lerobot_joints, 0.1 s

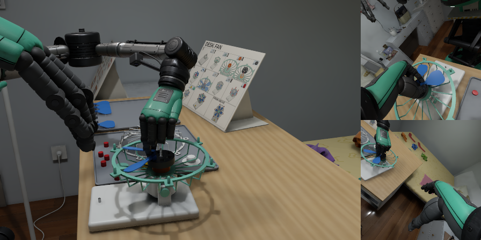R joints 105 79 -50 126 -80 89 -154, 420 -239 322, 0 0 -100, 91 42 0, 96, tips 15 -12 123, 21 106 124, 4 106 125, -13 107 122, -28 104 102. L joints 104 49 -88 88 128 -83 -67, 498 144 136, -11 0 -99, 28 96 -3, 0, tips 15 -35 124, 16 -56 125, 7 -44 65, -10 -42 57, -22 -42 52. Torso joints 161. Base. Camera 574 -510 442, -2 94 -34, 100 2 -1
{"right_j1.pos": 105.1, "right_j2.pos": 78.7, "right_j3.pos": -49.9, "right_j4.pos": 125.8, "right_j5.pos": -80.4, "right_j6.pos": 89.5, "right_j7.pos": -154.4, "right_grip.pos": 100, "right_thumb_x.pos": 15.0, "right_thumb_y.pos": -12.1, "right_thumb_z.pos": 123.1, "right_index_x.pos": 21.1, "right_index_y.pos": 105.7, "right_index_z.pos": 124.2, "right_middle_x.pos": 4.0, "right_middle_y.pos": 106.4, "right_middle_z.pos": 125.3, "right_ring_x.pos": -12.5, "right_ring_y.pos": 106.7, "right_ring_z.pos": 121.6, "right_little_x.pos": -28.1, "right_little_y.pos": 104.4, "right_little_z.pos": 102.2, "left_j1.pos": 103.8, "left_j2.pos": 49.3, "left_j3.pos": -87.6, "left_j4.pos": 88.3, "left_j5.pos": 128.2, "left_j6.pos": -82.7, "left_j7.pos": -67.3, "left_grip.pos": 0, "left_thumb_x.pos": 14.7, "left_thumb_y.pos": -35.2, "left_thumb_z.pos": 123.9, "left_index_x.pos": 16.1, "left_index_y.pos": -55.9, "left_index_z.pos": 125.5, "left_middle_x.pos": 6.6, "left_middle_y.pos": -44.2, "left_middle_z.pos": 65.1, "left_ring_x.pos": -10.3, "left_ring_y.pos": -42.5, "left_ring_z.pos": 57.4, "left_little_x.pos": -21.8, "left_little_y.pos": -41.6, "left_little_z.pos": 52.2, "t1.pos": 160.5, "forward.pos": 0.0, "left.pos": 0.0, "turn_left.pos": 0.0}

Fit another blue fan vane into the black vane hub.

{"right_j1.pos": 105.1, "right_j2.pos": 78.7, "right_j3.pos": -49.9, "right_j4.pos": 125.8, "right_j5.pos": -80.4, "right_j6.pos": 89.5, "right_j7.pos": -154.4, "right_grip.pos": 100, "right_thumb_x.pos": 14.9, "right_thumb_y.pos": -12.0, "right_thumb_z.pos": 123.1, "right_index_x.pos": 21.1, "right_index_y.pos": 105.6, "right_index_z.pos": 124.3, "right_middle_x.pos": 3.9, "right_middle_y.pos": 106.3, "right_middle_z.pos": 125.3, "right_ring_x.pos": -12.6, "right_ring_y.pos": 106.7, "right_ring_z.pos": 121.6, "right_little_x.pos": -28.2, "right_little_y.pos": 104.3, "right_little_z.pos": 102.2, "left_j1.pos": 103.4, "left_j2.pos": 49.3, "left_j3.pos": -87.7, "left_j4.pos": 88.2, "left_j5.pos": 128.0, "left_j6.pos": -82.6, "left_j7.pos": -67.5, "left_grip.pos": 0, "left_thumb_x.pos": 15.1, "left_thumb_y.pos": -42.1, "left_thumb_z.pos": 121.9, "left_index_x.pos": 17.0, "left_index_y.pos": -49.8, "left_index_z.pos": 123.5, "left_middle_x.pos": 6.5, "left_middle_y.pos": -44.1, "left_middle_z.pos": 65.7, "left_ring_x.pos": -10.5, "left_ring_y.pos": -42.3, "left_ring_z.pos": 57.3, "left_little_x.pos": -21.4, "left_little_y.pos": -41.6, "left_little_z.pos": 52.0, "t1.pos": 160.5, "forward.pos": -0.1, "left.pos": -0.1, "turn_left.pos": 0.0}
